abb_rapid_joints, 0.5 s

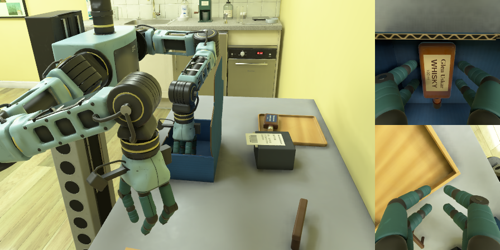R joints 130 104 -111 105 85 -110 -138, 333 -530 169, 0 0 -100, -77 64 0, 20, tips 19 -18 131, 19 18 131, -19 18 131, -19 -18 131. L joints 91 -3 -104 98 89 -76 12, 313 -101 25, 0 1 -100, 0 100 1, 66, tips 18 41 131, 19 -41 131, -19 -41 131, -19 41 131. Torso joints 635. Base. Camera 492 -935 549, -18 88 -43, 98 18 -3
T_ROB_R: MoveAbsJ [130.2,104.3,-110.8,105.2,85.5,-110.0,-138.4], vmax, fine, tool0;
T_ROB_R: g_MoveTo 19.9;
T_ROB_R: Set_thumb [18.6,-18.1,131.1];
T_ROB_R: Set_index [18.6,18.0,131.1];
T_ROB_R: Set_middle [-18.6,18.0,131.1];
T_ROB_R: Set_ring [-18.6,-18.0,131.1];
T_ROB_L: MoveAbsJ [91.4,-3.2,-104.4,98.5,89.0,-75.7,11.6], vmax, fine, tool0;
T_ROB_L: g_MoveTo 66.2;
T_ROB_L: Set_thumb [18.4,41.0,130.7];
T_ROB_L: Set_index [18.6,-41.4,131.3];
T_ROB_L: Set_middle [-18.6,-41.2,130.9];
T_ROB_L: Set_ring [-18.6,41.1,131.0];
Set_torso [634.7];
Set_base [0.0,0.0,0.0];

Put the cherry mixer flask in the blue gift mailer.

T_ROB_R: MoveAbsJ [130.2,104.3,-110.8,105.2,85.5,-110.0,-138.3], vmax, fine, tool0;
T_ROB_R: Set_thumb [18.6,-17.4,131.2];
T_ROB_R: Set_index [18.6,18.2,131.4];
T_ROB_R: Set_middle [-18.6,18.2,131.4];
T_ROB_R: Set_ring [-18.6,-18.2,131.4];
T_ROB_L: MoveAbsJ [98.9,5.7,-93.6,108.0,97.3,-84.8,8.0], vmax, fine, tool0;
T_ROB_L: g_MoveTo 66.7;
T_ROB_L: Set_thumb [18.3,41.5,130.6];
T_ROB_L: Set_index [18.6,-41.6,131.3];
T_ROB_L: Set_middle [-18.6,-42.1,130.8];
T_ROB_L: Set_ring [-18.6,41.7,131.0];
